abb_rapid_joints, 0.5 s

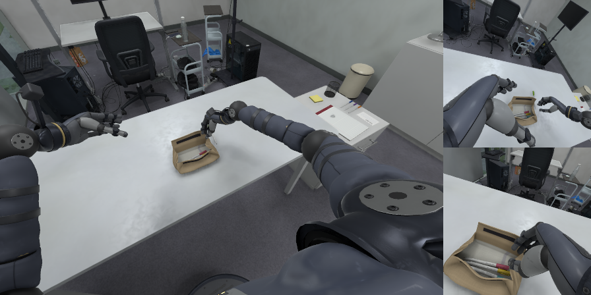R joints 46 39 -53 62 73 -38 17, 675 -269 130, 1 42 -91, 100 -3 0, 16, tips 15 32 124, 21 62 125, 4 63 125, -12 63 122, -28 65 109. L joints 39 13 -19 95 52 -73 60, 616 21 365, -8 -87 -48, -97 -4 24, 96, tips 15 12 123, 21 -106 124, 4 -106 125, -13 -107 122, -28 -104 102. Torso joints 790. Camera 118 -38 747, 56 -32 -76, -49 -87 0
T_ROB_R: MoveAbsJ [46.1,39.3,-52.6,62.2,72.7,-38.2,17.0], vmax, fine, tool0;
T_ROB_R: g_MoveTo 15.8;
T_ROB_R: Set_thumb [15.1,31.6,124.4];
T_ROB_R: Set_index [21.0,62.1,125.3];
T_ROB_R: Set_middle [4.1,62.6,125.5];
T_ROB_R: Set_ring [-12.5,62.8,121.8];
T_ROB_R: Set_little [-27.7,65.2,109.5];
T_ROB_L: MoveAbsJ [38.8,12.9,-18.9,94.9,51.7,-73.5,60.4], vmax, fine, tool0;
T_ROB_L: g_MoveTo 96.0;
T_ROB_L: Set_thumb [15.0,12.0,123.1];
T_ROB_L: Set_index [21.1,-105.6,124.2];
T_ROB_L: Set_middle [4.0,-106.2,125.3];
T_ROB_L: Set_ring [-12.6,-106.9,121.5];
T_ROB_L: Set_little [-28.2,-104.4,102.2];
Set_torso [790.1];

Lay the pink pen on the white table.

T_ROB_R: MoveAbsJ [49.6,34.2,-54.2,56.8,72.6,-43.1,15.4], vmax, fine, tool0;
T_ROB_R: g_MoveTo 15.7;
T_ROB_R: Set_index [21.0,61.9,125.8];
T_ROB_R: Set_middle [4.0,62.8,125.6];
T_ROB_L: MoveAbsJ [38.8,12.9,-18.9,94.8,51.8,-73.5,60.3], vmax, fine, tool0;
